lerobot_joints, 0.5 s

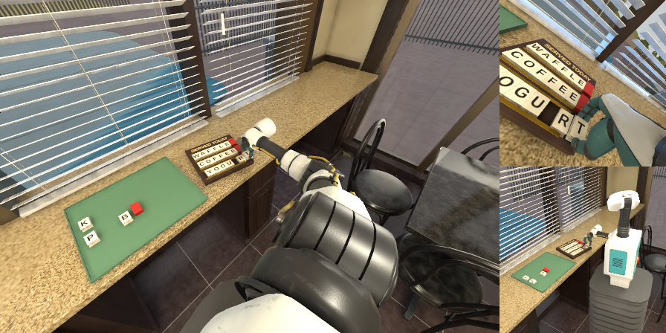R joints 7 54 71 47 -49 10, 436 -644 47, 0 -1 -100, 92 -39 0, 36, tips 15 21 124, 23 72 125, 6 72 125, -10 42 56, -22 42 51. Torso joints 442. Base. Head -56 46. Camera 36 -74 676, 39 -57 -72, -83 -56 0
{"j1.pos": 7.4, "j2.pos": 54.1, "j3.pos": 71.2, "j4.pos": 46.9, "j5.pos": -49.2, "j6.pos": 10.3, "grip.pos": 37, "thumb_x.pos": 14.8, "thumb_y.pos": 21.1, "thumb_z.pos": 124.2, "index_x.pos": 23.5, "index_y.pos": 72.0, "index_z.pos": 125.4, "middle_x.pos": 6.2, "middle_y.pos": 72.2, "middle_z.pos": 125.4, "ring_x.pos": -10.4, "ring_y.pos": 42.3, "ring_z.pos": 56.0, "little_x.pos": -21.9, "little_y.pos": 41.9, "little_z.pos": 50.8, "t1.pos": 442.4, "forward.pos": 0.0, "left.pos": 0.0, "turn_left.pos": 0.0, "pan.pos": -56.0, "tilt.pos": 45.9}

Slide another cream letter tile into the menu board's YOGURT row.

{"j1.pos": 7.8, "j2.pos": 53.3, "j3.pos": 70.0, "j4.pos": 46.6, "j5.pos": -48.7, "j6.pos": 9.4, "grip.pos": 22, "thumb_x.pos": 16.0, "thumb_y.pos": 37.7, "thumb_z.pos": 120.5, "index_x.pos": 22.8, "index_y.pos": 63.6, "index_z.pos": 123.6, "middle_x.pos": 5.9, "middle_y.pos": 64.7, "middle_z.pos": 122.7, "ring_x.pos": -10.6, "ring_y.pos": 42.5, "ring_z.pos": 55.7, "little_x.pos": -21.4, "little_y.pos": 41.9, "little_z.pos": 50.7, "t1.pos": 442.4, "forward.pos": 0.0, "left.pos": 0.0, "turn_left.pos": 0.0, "pan.pos": -55.9, "tilt.pos": 45.8}
